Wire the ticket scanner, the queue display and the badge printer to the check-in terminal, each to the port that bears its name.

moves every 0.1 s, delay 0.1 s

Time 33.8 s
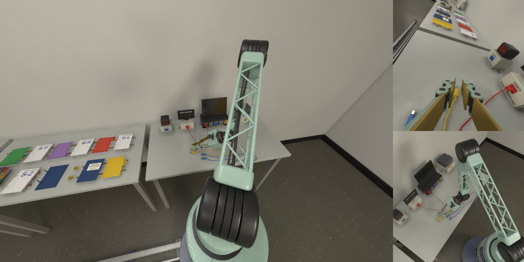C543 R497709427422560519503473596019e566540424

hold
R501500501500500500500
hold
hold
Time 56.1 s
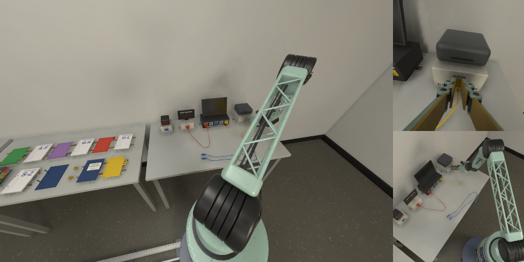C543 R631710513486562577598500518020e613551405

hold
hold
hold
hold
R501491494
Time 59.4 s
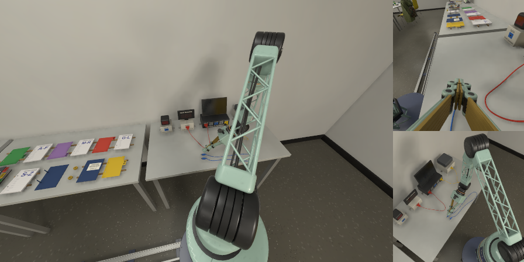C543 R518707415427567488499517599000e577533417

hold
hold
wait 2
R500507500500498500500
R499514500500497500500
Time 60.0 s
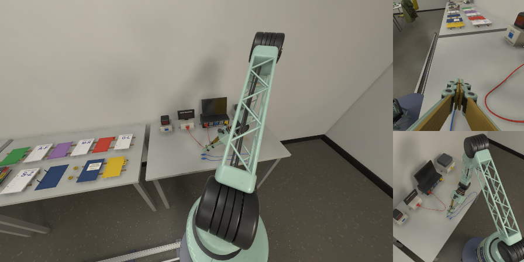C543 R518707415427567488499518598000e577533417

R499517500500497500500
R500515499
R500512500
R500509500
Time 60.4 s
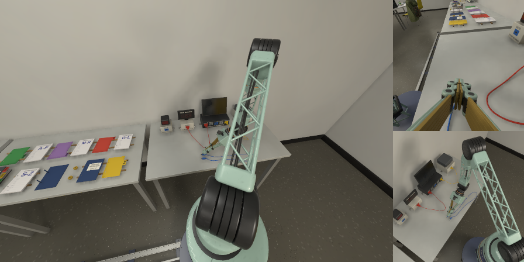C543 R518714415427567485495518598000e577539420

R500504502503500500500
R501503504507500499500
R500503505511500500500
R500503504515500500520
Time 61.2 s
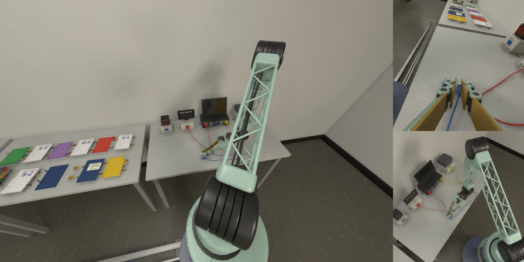C543 R518717416427568505495488599020e583541418

R504502503511502500500
R505500510503504500500
R503500511493503500500
R502502507486501500500
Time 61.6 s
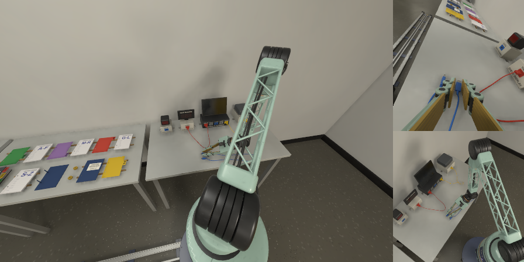C543 R519718417427566518499472596020e589546417

R501502504489500499500
R500501502
R500500500499500500500
R500500500500500500496
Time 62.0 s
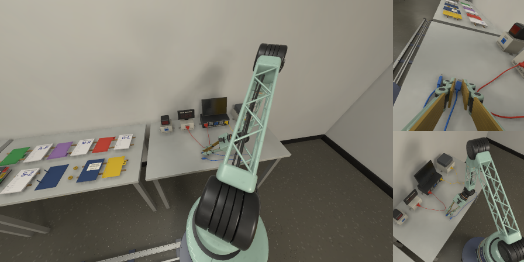C543 R520718419427568510499485599020e585543418

hold
R500500500499500500500
R500501502493500500500
R500502503486500500500
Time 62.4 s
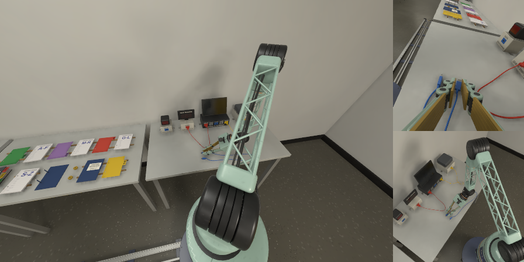C543 R520718419427568509499486599017e585543418

R500504503489500500500
R499505501
R499504500
hold
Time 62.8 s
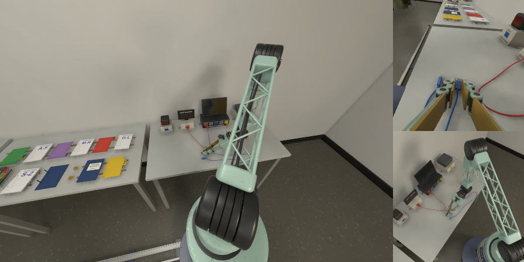C543 R520719420427568500499500600017e582544420

hold
R499502500500500500492
R499502500500500500492
R499502500500500499492
hold
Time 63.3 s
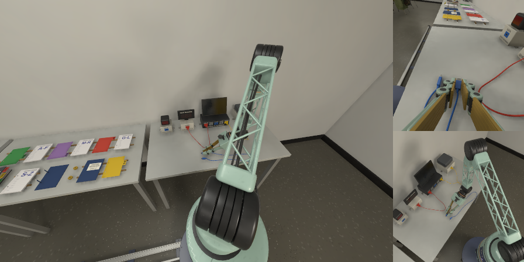C543 R520719420427568500500500600017e582544420

hold
hold
R502495504500502500500
R508480514500505500500
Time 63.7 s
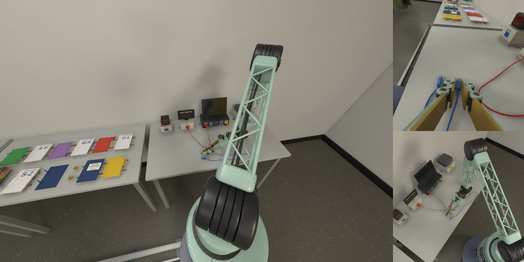C543 R520719420427568500500500600016e582544420

R516470525500512500500
R522473536500521500500
R525482542501529501500
R526489544502532501500
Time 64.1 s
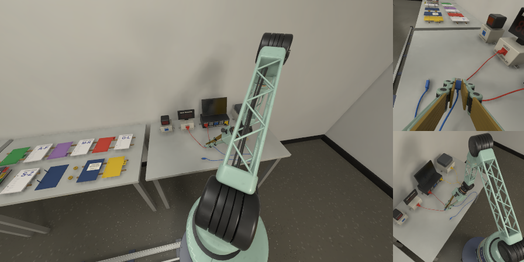C543 R528709433429569516524501597016e584533414

R527493545502532500500
R527496545501532500500
R526497544501533499500
R526499544502533498500
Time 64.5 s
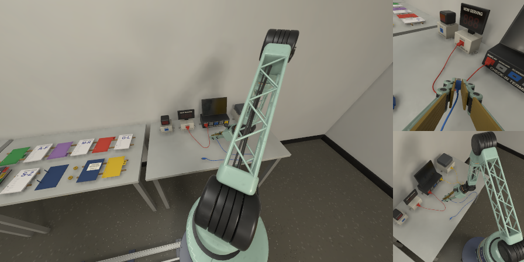C543 R539706452444568546565502576016e586530411

R525502544501532498500
R525504546501532498500
R523505545501530498500
R520507540501526498500
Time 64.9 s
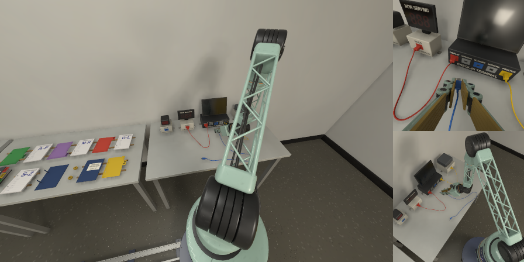C543 R550706472470569566592502540016e577530415

R515508533501519498500
R509509524501510498500
R505507515
hold
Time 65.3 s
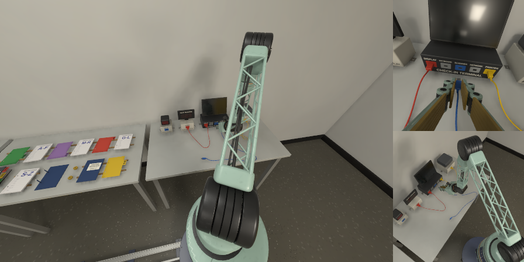C543 R556710485486568571598501519016e567533420

hold
hold
R500501500
hold
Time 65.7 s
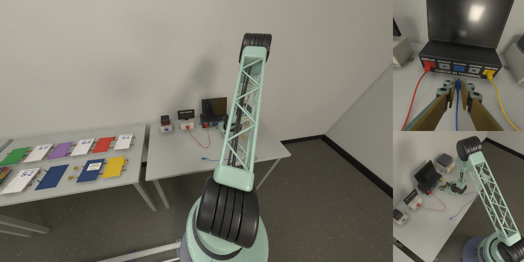C543 R556710486486568572598500518016e566534421

hold
hold
R497499511
R493498521
R493499521
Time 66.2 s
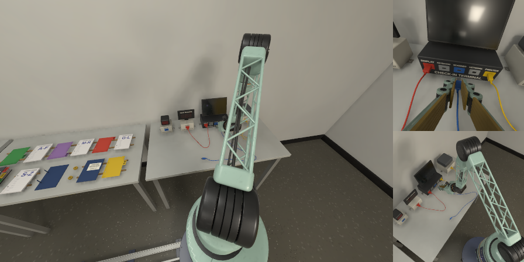C543 R555710489486568572598501519016e565534422

R496498515500501499500
R498499511
R498500509
R499500507
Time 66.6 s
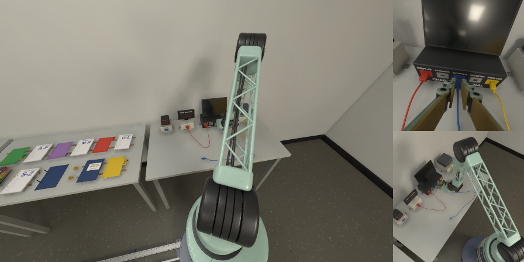C543 R553709496487568572598500518016e561534423

R499500507
hold
hold
hold
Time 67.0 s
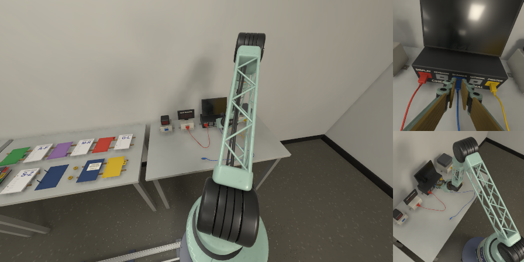C543 R553709497487569571598500518016e560534423

R499500506
R499500508
R498500510
R498500511
R498501511
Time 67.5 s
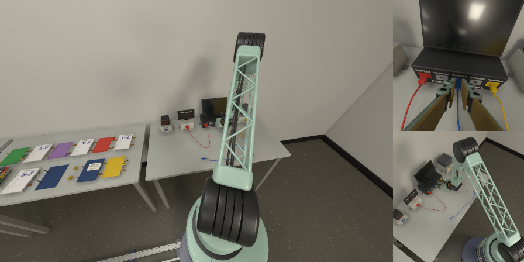C543 R553709498487569571598500518016e560533423

hold
hold
R499500504
R500500500502500500513
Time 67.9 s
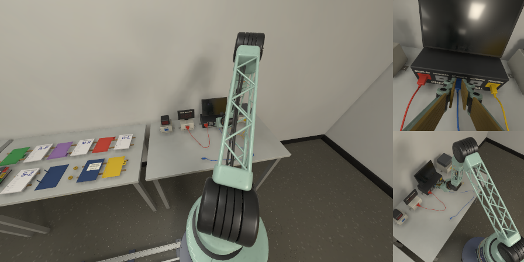C543 R553709498487570571598500518016e559533423

hold
hold
hold
hold
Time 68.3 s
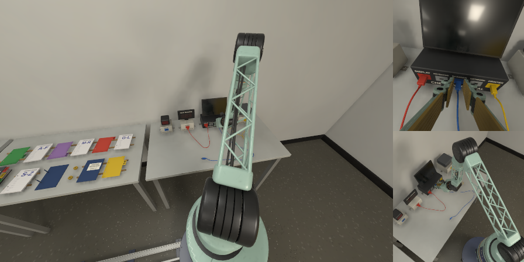C543 R553709498487569572598499518029e559534423

hold
hold
hold
R501491494
R501483486501499500500
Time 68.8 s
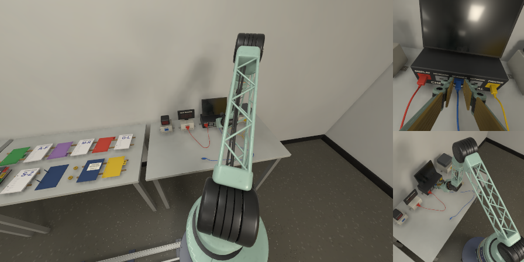C543 R553709498487568572598500518029e560534423

R497480471501494500500
R492484458501487500471
R486488445502480499500
R481491439503474499500
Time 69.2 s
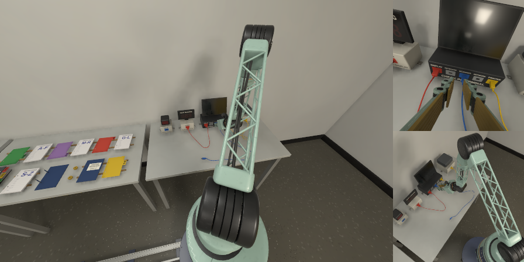C543 R550701483480567571595497530021e564527418

R478496438502471499500
R477498438502471500500
R475500438502470500500
R475501438502469500500
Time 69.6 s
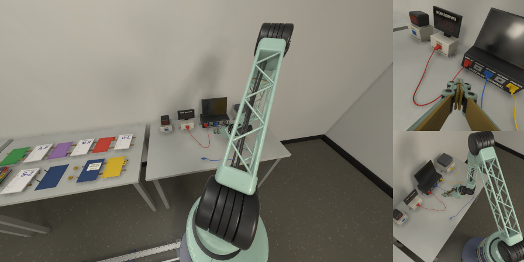C543 R541699456456566561576491564000e579525412

R474503437502468500500
R473504437501468499500
R473506437501467499500
R474508441501468499500
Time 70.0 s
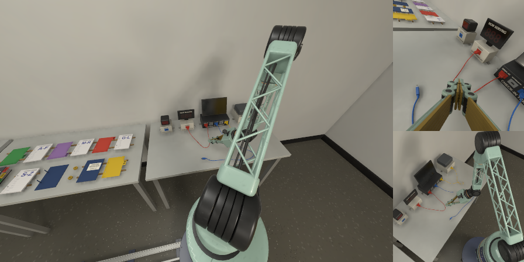C543 R529700429436566540541485590000e589527408

R478510450501471499500
R481511461500476499500
R486513474499484499500
R491514486499490500500
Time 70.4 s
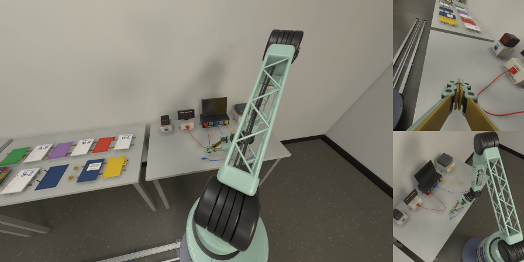C543 R520704409428567516505482598000e590530410

R495509494499495500500
hold
hold
hold
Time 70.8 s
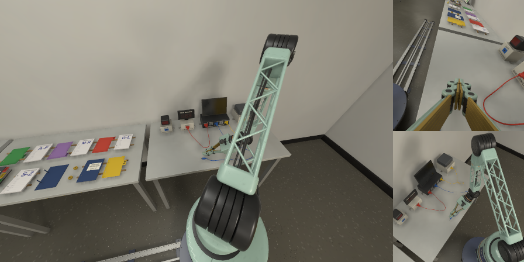C543 R518707407427567512499482598000e588534412

hold
hold
hold
R500507500
R500514500500499500500
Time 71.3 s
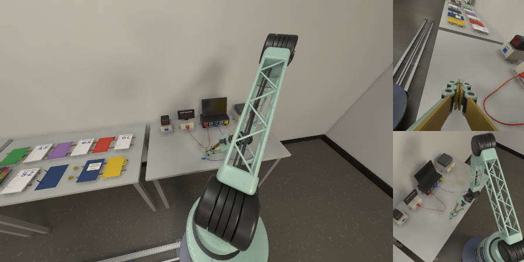C543 R518708407427567511499482598000e588534412

R500516500
R500514500
R501512500
R501509500
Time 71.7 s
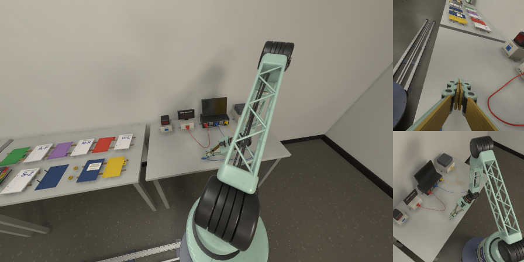C543 R518714406426567510498483598000e589540415

R500504498497500499500
R500503496494500499500
R500503496489500499500
R500503497485500499520
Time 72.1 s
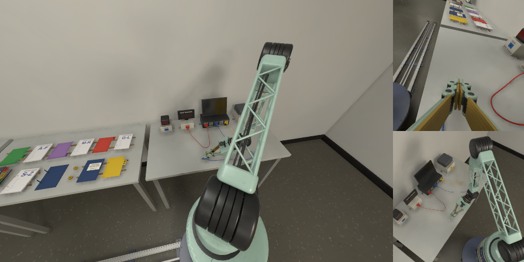C543 R519715405426567506498489599000e589542416

R499505502483500499500
R499506505482499499500
R499508506481499498500
R499508504482499498500
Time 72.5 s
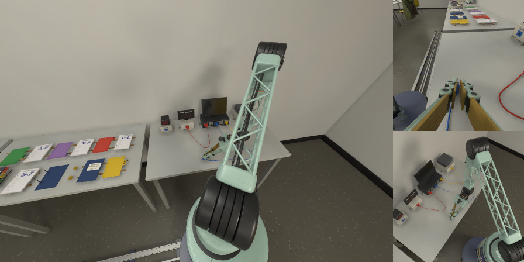C543 R519716406426566488498515599015e583541418

R502504497489498498500
R506501491498496499500
R504500489508497500500
R501502493514499500500
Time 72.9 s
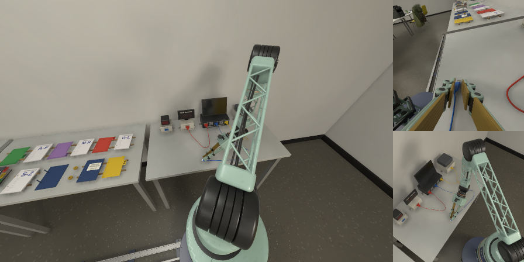C543 R520718404428565477494527596020e579545421

R501502496511500500500
hold
R501502501501500500496
hold
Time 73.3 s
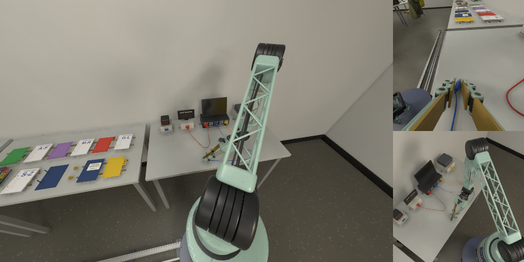C543 R520718402427567485494515599020e583543419

hold
hold
R500502501504500500500
R500503499512500500500
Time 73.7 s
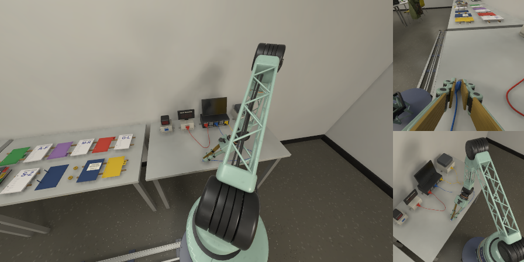C543 R520718402427567486494514599017e583543419

R501505498514500500500
R501507500508500500500
R500506501
hold
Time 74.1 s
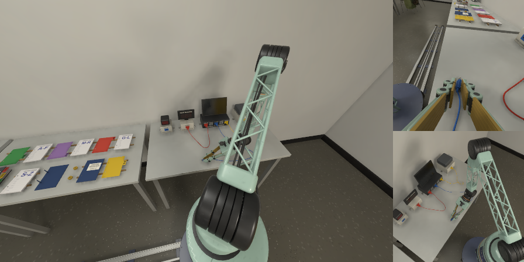C543 R520719402427568495493500600017e587544417

hold
R500500500500500500512
R500498500
R500488500
